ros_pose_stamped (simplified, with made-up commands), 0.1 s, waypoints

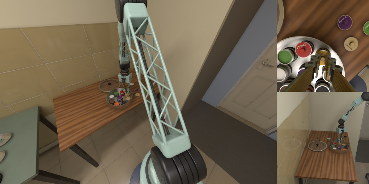R 754 -241 71, 0 0 -100, -83 -56 0, 15. Base. Camera 46 157 769, 59 -47 -65, -62 -78 0
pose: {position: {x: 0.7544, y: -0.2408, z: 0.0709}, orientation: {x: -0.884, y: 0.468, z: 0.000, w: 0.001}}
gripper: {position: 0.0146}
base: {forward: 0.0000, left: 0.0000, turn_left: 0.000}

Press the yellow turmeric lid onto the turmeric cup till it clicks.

pose: {position: {x: 0.7544, y: -0.2408, z: 0.0709}, orientation: {x: -0.881, y: 0.473, z: 0.001, w: 0.000}}
gripper: {position: 0.0319}
base: {forward: 0.0000, left: -0.0003, turn_left: 0.000}
